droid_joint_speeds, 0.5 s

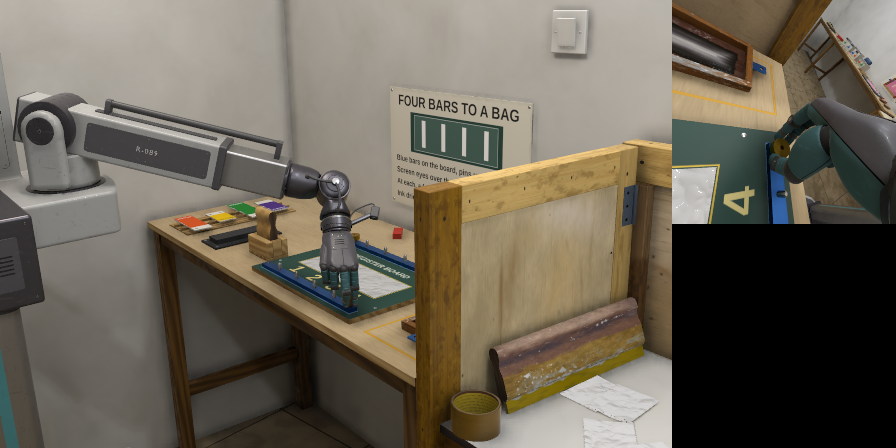R joints 36 74 110 -38 -73 96, 465 -438 41, 1 0 -100, -51 -86 0, 20, tips 17 28 122, 24 63 123, 7 64 123, -7 28 64, -17 31 57. Torso joints 704. Base. Camera -359 -1633 645, 53 79 -29, 82 -57 -4

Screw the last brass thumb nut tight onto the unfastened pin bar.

[0.06, 0.07, 0.168, 0.39, -0.91, 1.23, 0.94, -0.002, 0.001, 0.001, 0.000, 0.000, 0.000, 0.000, 0.002, 0.001, 0.000, 0.000, 0.000, 0.000, 0.000, 0.000, 0.000, 0.000, 0.000, 0.000]
